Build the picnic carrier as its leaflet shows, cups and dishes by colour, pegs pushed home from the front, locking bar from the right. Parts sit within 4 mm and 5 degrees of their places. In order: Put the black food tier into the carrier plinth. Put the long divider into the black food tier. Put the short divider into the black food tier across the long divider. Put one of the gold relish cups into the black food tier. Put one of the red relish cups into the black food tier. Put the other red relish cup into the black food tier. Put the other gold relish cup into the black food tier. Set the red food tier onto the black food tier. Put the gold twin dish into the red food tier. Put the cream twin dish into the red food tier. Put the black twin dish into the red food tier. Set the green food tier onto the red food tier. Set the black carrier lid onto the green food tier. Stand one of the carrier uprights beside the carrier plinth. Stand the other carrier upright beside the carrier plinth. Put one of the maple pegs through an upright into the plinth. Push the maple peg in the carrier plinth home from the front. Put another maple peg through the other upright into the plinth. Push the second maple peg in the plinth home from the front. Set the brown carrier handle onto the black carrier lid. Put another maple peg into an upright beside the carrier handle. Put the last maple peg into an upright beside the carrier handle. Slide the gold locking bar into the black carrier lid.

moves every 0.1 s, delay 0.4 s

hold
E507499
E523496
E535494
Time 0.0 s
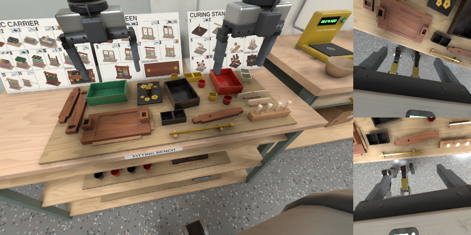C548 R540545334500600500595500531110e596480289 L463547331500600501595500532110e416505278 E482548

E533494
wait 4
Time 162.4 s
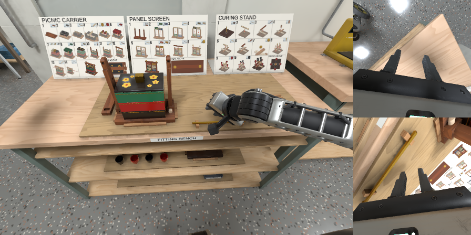C546 R538591350479571567422446533028e614553281 L361579326500600500436500576052e381529257 E490546

R557490502474518511500
R556489502474519509500
R555489503474519507500
R550491503476517505500
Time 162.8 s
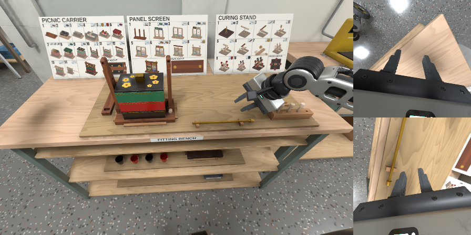C546 R563587352473586544448449568028e623540271 L361579326500600500436500576052e381529257 E490546

R543492502479514503500
R531494501484510502500
R518497501490507501500
R508500500
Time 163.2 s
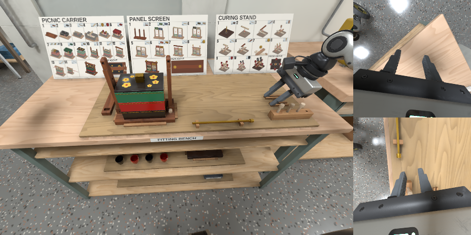C546 R589582353469593517478476594028e622539274 L361579326500600500436500576052e381529257 E490546

R502501500499501499500
hold
hold
R500500500
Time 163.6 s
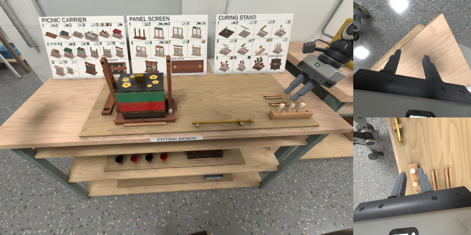C546 R603579353465594499494498600028e617539283 L361579326499600500436500576052e381529257 E490546

hold
R500503500
R500509501
R499516501e500502500
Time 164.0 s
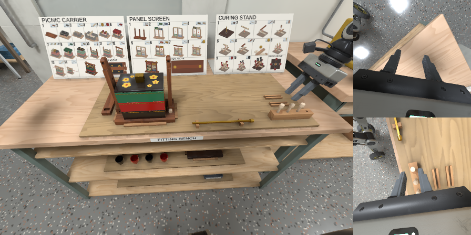C546 R603579353466594499495499600028e616539283 L361579326499600500436500576052e381529257 E490546

R498522500499500499500e500503499
R498522499
R498516500
R499509500
R500504500
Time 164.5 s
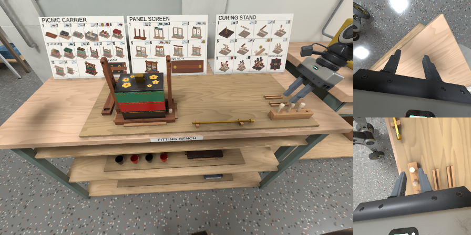C546 R603584354466594499495500600028e616540283 L361579326499600500436500577052e381529257 E490546

R500501500500500500472
hold
hold
hold
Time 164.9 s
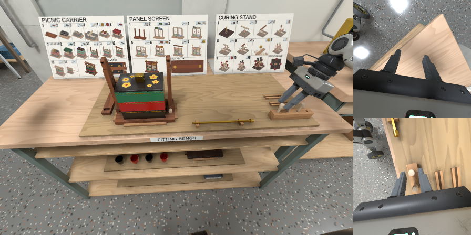C546 R602590353466594498495500600028e616541283 L361579326499600500436500577052e381529257 E490546

R500496500
R500489500
R499479500501500500500
R495468499502499500500
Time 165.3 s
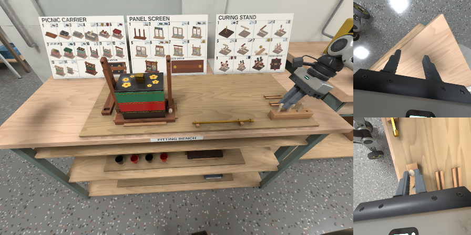C546 R602590354466594498495500600013e616542283 L361578326499600500436500577052e381529257 E490546

R481470498505496499500
R459485495511491498500
R443496492516488497500
R438500491517487497500
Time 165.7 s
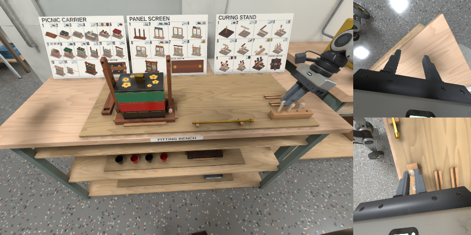C546 R602585354466594499495500600013e617540283 L361579326499600500436500577052e381529257 E490546

R438500491517487497500
R438501492517487497500e500500500
R438502490517487496500e496503506
R439504488517487495500
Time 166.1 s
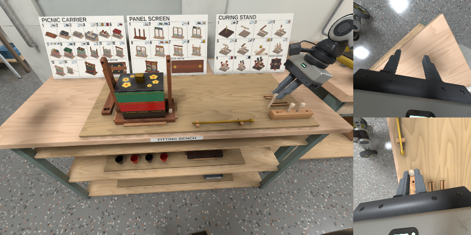C546 R583577351470595512481482596013e621539277 L361578326499600500436500576052e381529257 E490546

R440506486517487494500
R441508485517488493500
R442509484516488492500
R442509484516488491500
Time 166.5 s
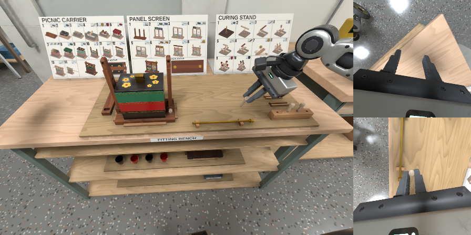C546 R556578347472591530461460583012e619541279 L361579326499600500436500576052e381529257 E490546

R442508484516489490500
R442508484516490490500
R442508484516490489500
R443508483516491488500
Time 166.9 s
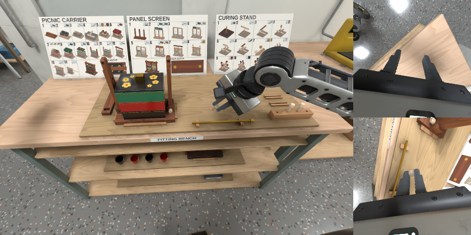C546 R530582340475584547441448562012e607550290 L361579326499600500436500576052e381529257 E490546

R443508483516491487500
R442508483515491487500
R441508483515492487500
R442508482515492486500
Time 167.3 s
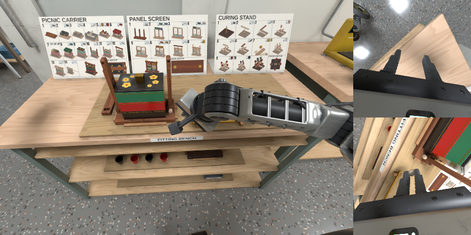C546 R507585334479576561426446541012e589558300 L361579326499600500436500576052e381529257 E490546

R442508482514493485500
R441508483514493484500
R445511494515493482500
R453515514517493480500
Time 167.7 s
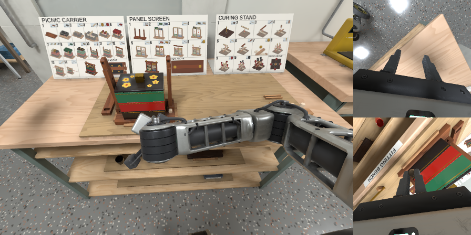C546 R479589326485562577411458517012e551562307 L361579326499600500436500576052e381529257 E490546

R467516529515494481500
R483512534510496486500
R495508530505498492500
R499505523
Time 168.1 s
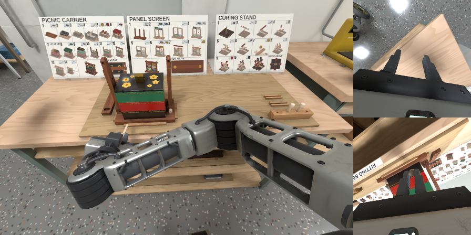C546 R457593321491548587403478502012e528560302 L361579326499600500436500577052e381529257 E490546

R500502514
R500501506
hold
hold
